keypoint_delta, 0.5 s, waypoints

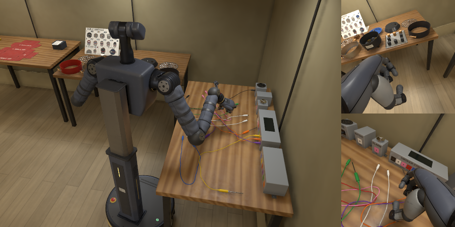R 359 1035 1411, 2 94 34, 100 1 -7, 20, tips 17 22 107, 17 70 108, 6 44 74, -10 40 66, -22 39 59. L -376 1007 1774, 34 94 -1, -1 0 -100, 12, tips 17 -27 107, 17 -66 108, 6 -44 74, -10 -40 66, -21 -39 60. Base. Camera 2032, -1 60 80, 100 1 0

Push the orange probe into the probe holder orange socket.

R549563468556501502531500468t500505499i500496500m500500500r500500500l500500500 L500500500498501495498501504i499499500m500500500r500500500l500500500 B500500501
